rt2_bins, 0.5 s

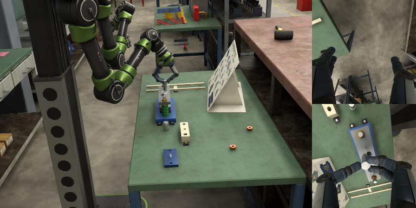R 383 98 178, -3 -1 -100, -98 20 3, 11, tips 0 -14 130, 12 14 130, -12 15 131. L 100 620 254, -6 15 -99, -91 39 12, 126, tips 0 75 145, 12 -74 147, -12 -74 147. Base. Camera 405 -1564 822, -4 91 -41, 100 2 -6

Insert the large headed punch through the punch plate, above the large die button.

0 123 131 118 128 128 128 255 128 128 128 128 128 128 128 128 128 128 128 128 128 128 128 0 128 128 128 128 128 128 128 128 128 128 128 128
